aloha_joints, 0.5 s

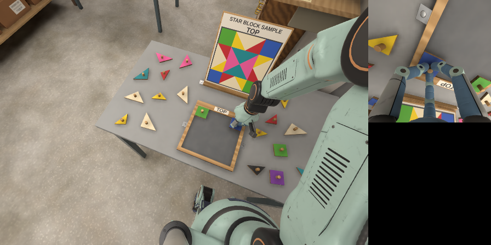R joints -14 32 123 0 17 -72, 382 109 35, 2 4 -100, 8 100 4, 7, tips 0 -10 146, 10 6 146, -11 6 146. Torso joints 287. Base. Head 21 67. Camera 26 231 714, 37 14 -92, 36 -93 0
[-0.244, 0.556, 2.142, 0.002, 0.290, -1.254, 0.05, 0.000, -0.010, 0.146, 0.010, 0.006, 0.146, -0.011, 0.006, 0.146, 0.287, 0.000, 0.000, 0.000, 0.366, 1.166]

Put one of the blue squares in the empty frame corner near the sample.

[-0.243, 0.566, 2.136, 0.003, 0.285, -1.255, 0.00, 0.000, 0.000, 0.141, -0.002, -0.001, 0.139, 0.002, -0.001, 0.139, 0.287, 0.000, 0.000, 0.000, 0.366, 1.166]
